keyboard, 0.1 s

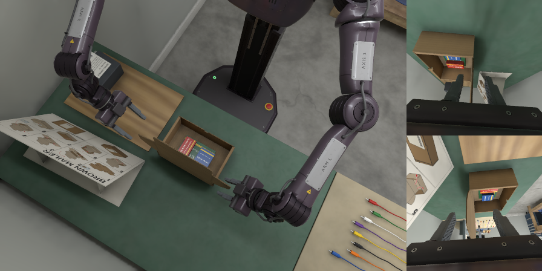R -193 981 338, 61 71 -36, 51 0 86, 71. L 104 1017 144, -61 71 36, -51 0 -86, 40. Base. Camera 1974, 3 95 30, 100 -3 0

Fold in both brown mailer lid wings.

R> d7 f8 s7 x3 L> s1
